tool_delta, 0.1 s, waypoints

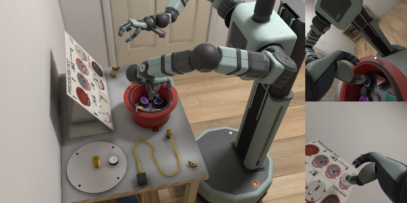R -129 845 1203, -69 57 -44, -56 -81 -16, 35, tips 13 15 105, 20 63 105, 5 63 106, -8 34 55. L 42 948 954, 15 99 6, -75 15 -64, 41, tips 13 -13 104, 20 -66 106, 5 -66 105, -8 -34 56. Base. Camera 1101, 0 73 69, 100 0 0

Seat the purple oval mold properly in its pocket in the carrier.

R500500500501500500501t500499500i500500500r500500500 L498501500500499490507t500503500i500497500m500496500r500500500 B500500500
